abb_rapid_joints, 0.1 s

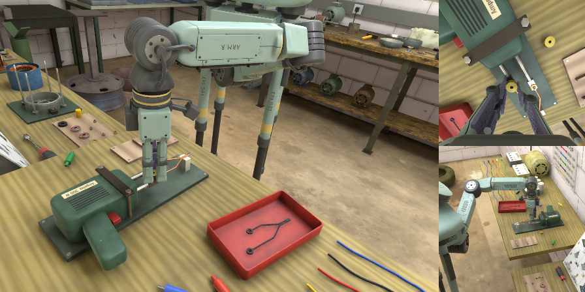R joints -46 117 90 88 63 91 -168, 761 -9 969, 0 0 -100, -81 -59 0, 20. Torso joints 610. Camera 1180 226 1336, -82 -21 -53, -31 95 11
MoveAbsJ [-46.3,117.3,90.1,88.1,62.8,91.0,-168.3], vmax, fine, tool0;
g_MoveTo 20.5;
Set_torso [609.8];

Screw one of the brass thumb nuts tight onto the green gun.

MoveAbsJ [-46.4,116.6,89.3,88.1,63.6,91.6,-162.1], vmax, fine, tool0;
g_MoveTo 11.7;
